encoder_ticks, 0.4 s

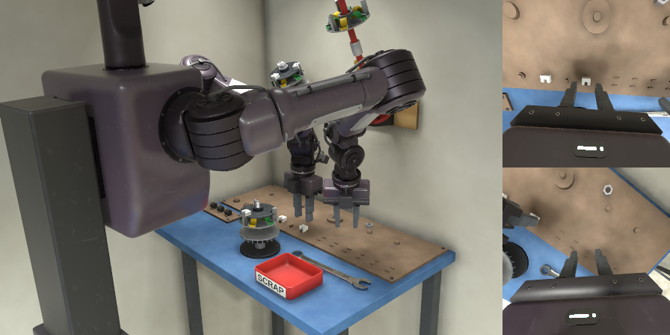R joints 103 30 -125 93 -48 2 -60, 561 -125 934, 22 14 -96, 54 -84 0, 33. L joints 96 0 -125 60 -61 22 -34, 573 26 909, 0 1 -100, -14 -99 -1, 34. Torso joints 791. Base. Camera -411 -786 1472, 66 68 -31, 70 -71 -5
3221,2392,628,3103,1501,2072,1369,33,3139,2044,621,2729,1352,2296,1660,34,791,0,0,2048

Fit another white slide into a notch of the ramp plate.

3221,2392,628,3103,1501,2072,1369,33,3103,2033,610,2700,1369,2284,1663,34,791,0,0,2048
